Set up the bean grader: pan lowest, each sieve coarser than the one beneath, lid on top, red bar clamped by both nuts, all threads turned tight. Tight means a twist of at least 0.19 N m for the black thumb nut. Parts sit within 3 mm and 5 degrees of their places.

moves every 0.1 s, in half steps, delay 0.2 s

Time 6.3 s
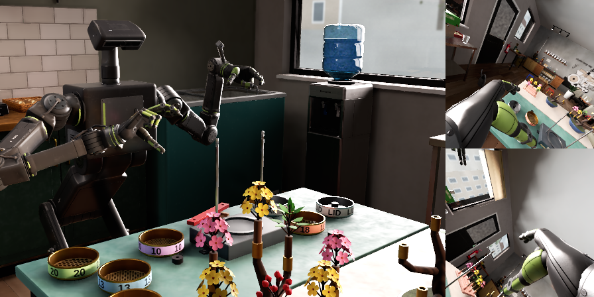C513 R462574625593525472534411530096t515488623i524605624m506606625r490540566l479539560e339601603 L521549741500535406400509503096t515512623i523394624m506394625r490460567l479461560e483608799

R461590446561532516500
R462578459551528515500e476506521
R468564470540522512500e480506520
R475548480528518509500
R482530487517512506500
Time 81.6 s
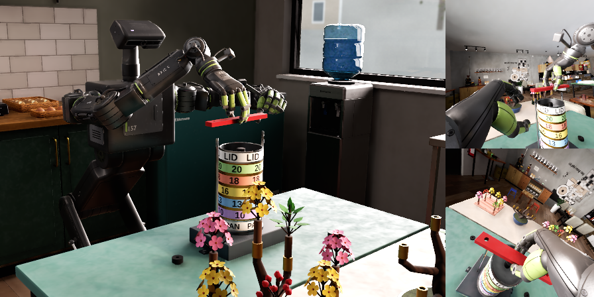C513 R511561608519598500564488424024t515526625i524565625m506565625r490543556l478542551e422558624 L528565656467552422457565562044t515483624i524423625m506423625r490459566l478460559e538567786

R501498490 L521492524533490488500
R500500494 L525490526531488489500
L529490533526490492500
R497498500499500499500 L535492538518492493500e494486511
L532494536511496494500
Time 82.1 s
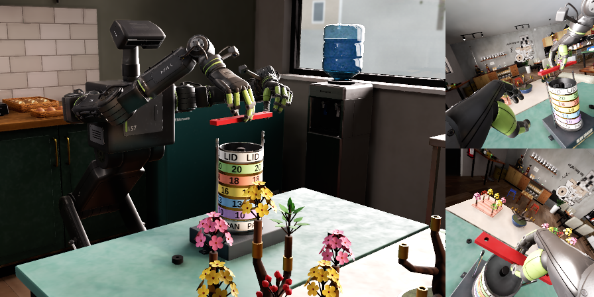C513 R514559603519598499564487424024t515526625i524565625m506565625r490543556l478542551e424556626 L537565664483578439456549575044t515483624i524423625m506423625r490459566l478460559e538561786

R496498501 L524494527
L513498516
L506498509
L501498504
hold
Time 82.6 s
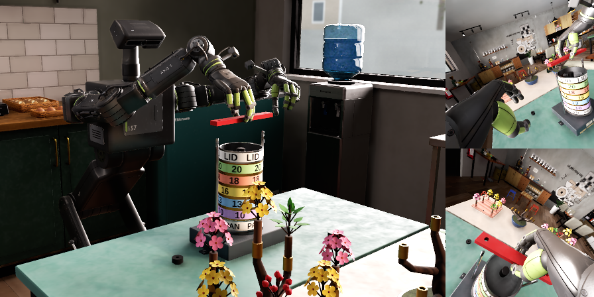C513 R515559603520598498564486424024t515526625i524565625m506565625r490543556l478542551e424556625 L546564673490585448455542578044t515483624i524423625m506423625r490459566l478460559e536560790

hold
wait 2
R496496501 L496496499
R494496500 L494496497
hold
hold
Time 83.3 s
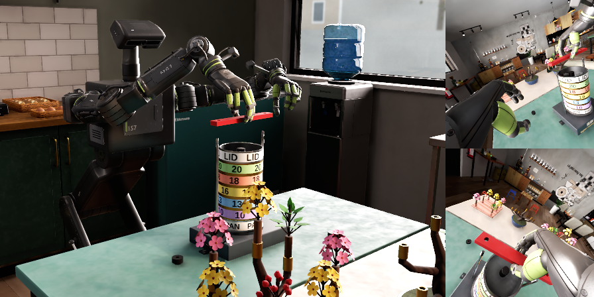C513 R515559603520598498564486424024t515526625i524565625m506565625r490543556l478542551e424556625 L546564673490585448455542578044t515483624i524423625m506423625r490459566l478460559e536560790

hold
R494514500503500503500
R494530497506500506500
R493536496504498504500
R494530497503498503500
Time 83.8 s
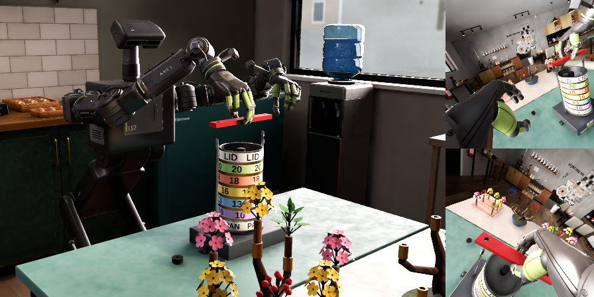C513 R514561602519598499564487424024t515526625i524565625m506565625r490543556l478542551e424557625 L546564673490585448455543578044t515483624i524423625m506423625r490459566l478460559e536560790

R496522499
R496516501
R496512501
R497508500
hold
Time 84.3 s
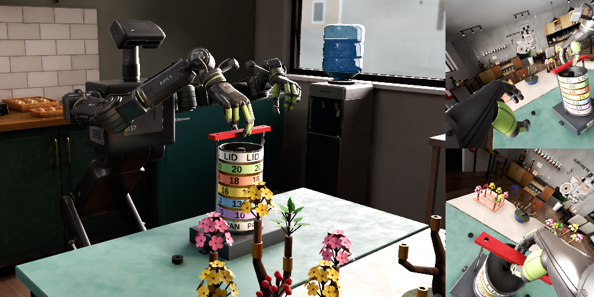C513 R514569602516599502565491424024t515526625i524565625m506565625r490543556l478542551e423562624 L546564673490585448455542578044t515483624i524423625m506423625r490459566l478460559e536560790

hold
hold
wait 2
R496508501
R496520501499500499500
R497526500
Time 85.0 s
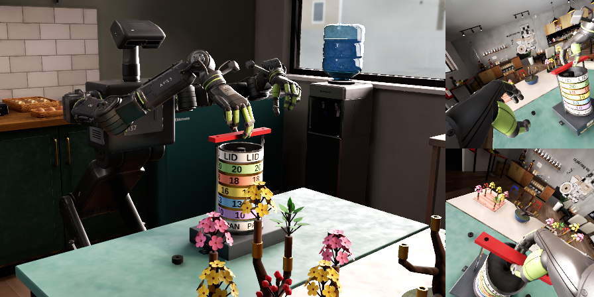C513 R514570602516599502565491424024t515526625i524565625m506565625r490543556l478542551e423563624 L546564673490585448455542578044t515483624i524423625m506423625r490459566l478460559e536560790

R497522500
R497518500
R497514500
R497506500
hold
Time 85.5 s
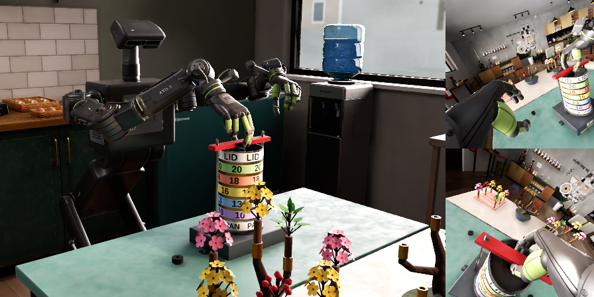C513 R514576602517599501565490424024t515526625i524565625m506565625r490543556l478542551e421567623 L546564673490585448455542578044t515483624i524423625m506423625r490459566l478460559e536560790

hold
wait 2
Rt501507498i500497499m500497499 L500518489503500500500
Rt500499500i500499500m500499500 L506542477507498499500
R497498500t500498500i500502500m500502500 L513566465514498497500
R497494500 L516580456523498497500
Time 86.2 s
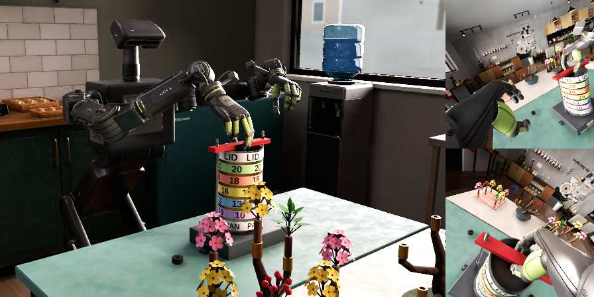C513 R514577602517599501565490424024t515526625i524565625m506565625r490543556l478542551e421568623 L546564673490585448455542578044t515483624i524423625m506423625r490459566l478460559e536560789

R496480501t500498500i500503500m500503500 L516588451530496496500
R493464501499500499500t500495500i500506500m500506500r500500501l500500501 L517588449533494496500e518494421
R476458504t500492500i500510500m500510500r500498504l500498504 L516588451534494495500e513492417
R453462510t500494500i500508500r500499503l500499503e472486483 L516588451535496493500
R425474512r500498506l501498505 L517590449534496495500
